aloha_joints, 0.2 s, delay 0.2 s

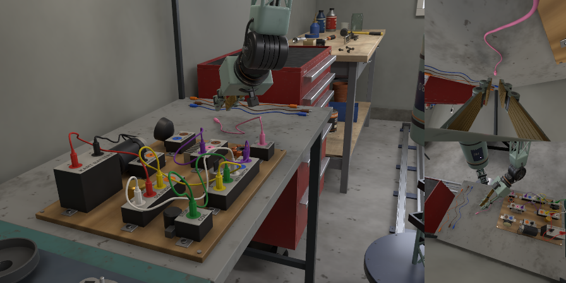R joints -12 59 112 -81 57 -4, 750 -134 82, 12 -82 -56, 99 8 9, 22. Torso joints 260. Base. Camera 1008 1030 397, -17 -92 -34, -98 20 -5
[-0.206, 1.034, 1.961, -1.412, 0.988, -0.065, 0.13, 0.260, 0.000, 0.000, 0.000]

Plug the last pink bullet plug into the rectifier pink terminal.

[-0.183, 1.068, 1.960, -1.477, 0.996, -0.124, 0.13, 0.260, 0.000, 0.000, 0.000]
